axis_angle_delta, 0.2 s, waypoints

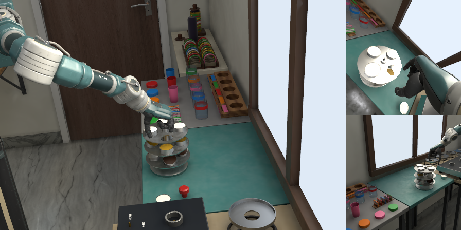R 478 -338 1003, 0 10 -100, 100 3 0, 39, tips 15 10 124, 15 83 125, 7 44 74, -10 40 66, -21 39 60. Base. Camera 125 -1631 1745, 26 85 -46, 94 -34 -9

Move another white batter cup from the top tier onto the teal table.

position: 3.7 10.4 2.0; rotation: 0.92 -0.05 -0.38 0.9; gripper: 3.9; thumb: 0.0 0.0 0.0; index: 0.0 0.0 0.0; middle: 0.0 0.0 -0.1; ring: 0.0 0.1 0.0; little: 0.0 0.0 -0.1
base: 0.0 0.0 0.0
